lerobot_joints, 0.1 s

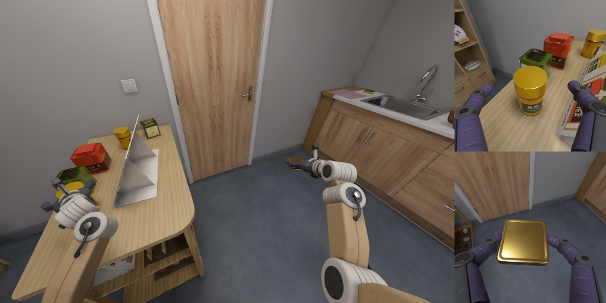R joints 26 -5 17 93 -11 -63 82, 611 -326 1033, 82 1 -58, 1 -100 0, 65, tips 0 -50 146, 0 32 146. L joints 9 11 2 101 60 -41 78, 450 582 1033, 54 77 -35, 82 -58 0, 114, tips 0 66 146, 0 -65 147. Torso joints 614. Base. Head 0 38. Camera 102 1 1496, 79 0 -62, 0 -100 0
{"right_j1.pos": 25.9, "right_j2.pos": -5.0, "right_j3.pos": 17.3, "right_j4.pos": 92.6, "right_j5.pos": -10.5, "right_j6.pos": -63.0, "right_j7.pos": 81.8, "right_grip.pos": 51, "right_thumb_x.pos": 0.0, "right_thumb_y.pos": -49.6, "right_thumb_z.pos": 145.7, "right_index_x.pos": 0.0, "right_index_y.pos": 31.7, "right_index_z.pos": 146.5, "left_j1.pos": 9.4, "left_j2.pos": 11.2, "left_j3.pos": 1.6, "left_j4.pos": 100.9, "left_j5.pos": 59.8, "left_j6.pos": -40.7, "left_j7.pos": 77.7, "left_grip.pos": 91, "left_thumb_x.pos": 0.0, "left_thumb_y.pos": 65.6, "left_thumb_z.pos": 146.0, "left_index_x.pos": 0.0, "left_index_y.pos": -65.3, "left_index_z.pos": 146.8, "t1.pos": 613.5, "forward.pos": 0.0, "left.pos": 0.0, "turn_left.pos": 0.0, "pan.pos": 0.1, "tilt.pos": 37.9}

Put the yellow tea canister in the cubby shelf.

{"right_j1.pos": 25.9, "right_j2.pos": -5.0, "right_j3.pos": 17.3, "right_j4.pos": 92.6, "right_j5.pos": -10.5, "right_j6.pos": -63.0, "right_j7.pos": 81.8, "right_grip.pos": 39, "right_thumb_x.pos": 0.0, "right_thumb_y.pos": -17.2, "right_thumb_z.pos": 140.8, "right_index_x.pos": 0.0, "right_index_y.pos": -10.2, "right_index_z.pos": 127.6, "left_j1.pos": 10.4, "left_j2.pos": 11.3, "left_j3.pos": 2.1, "left_j4.pos": 95.9, "left_j5.pos": 57.5, "left_j6.pos": -38.1, "left_j7.pos": 81.4, "left_grip.pos": 91, "left_thumb_x.pos": 0.0, "left_thumb_y.pos": 65.2, "left_thumb_z.pos": 145.9, "left_index_x.pos": 0.0, "left_index_y.pos": -65.5, "left_index_z.pos": 146.7, "t1.pos": 613.5, "forward.pos": 0.1, "left.pos": -0.1, "turn_left.pos": 0.0, "pan.pos": 0.0, "tilt.pos": 37.9}
